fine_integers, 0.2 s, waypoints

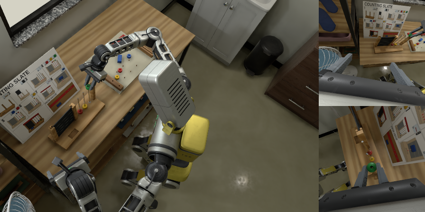R 481 -137 1011, 19 40 -89, 90 -43 0, 25. L 396 302 1186, 52 -37 -77, -58 -81 0, 110. Base. Camera 177 506 2232, -5 -47 -88, -95 -25 18
48062,-13682,101085,-23976,-15215,-5676,2544,39647,30172,118614,26375,-8512,9582,11000,0,0,0

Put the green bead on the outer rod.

48094,-13591,99730,-24486,-15549,-4756,2250,39654,30169,118611,26374,-8513,9581,11000,-1,0,3
